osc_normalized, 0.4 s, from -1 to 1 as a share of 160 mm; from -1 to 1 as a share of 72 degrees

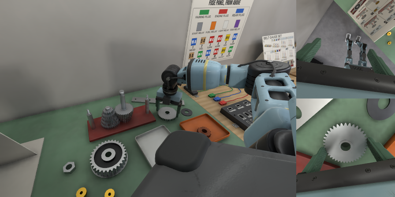R 392 -561 25, 0 -1 -100, -99 -17 0, 96. L 426 260 398, 0 0 -100, 0 -100 0, 110. Base. Head -54 36. Camera 155 -71 493, 48 -65 -58, -81 -59 0

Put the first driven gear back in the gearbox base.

[0.063, 0.072, 0.470, 0.001, 0.005, -0.039, -0.57, 0.000, 0.000, 0.000, 0.000, 0.000, 0.000, -1.00, 0.000, 0.000, 0.000, 0.000, 0.000]
